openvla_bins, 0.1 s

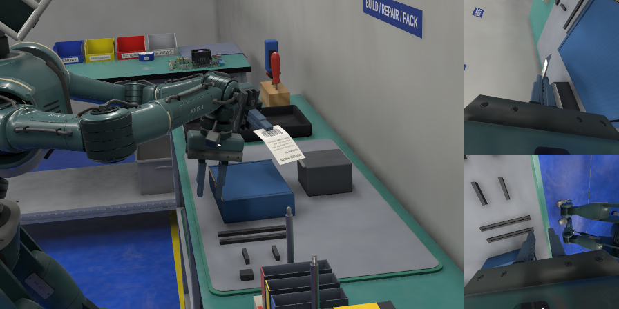R -47 75 1590, -12 95 28, -98 -7 -18, 27. L 81 -62 1822, 57 56 -60, -18 80 57, 0. Base. Camera 684, -6 -95 -31

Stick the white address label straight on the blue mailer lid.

134 123 139 128 129 125 63 121 133 129 128 143 132 1 128 128 128
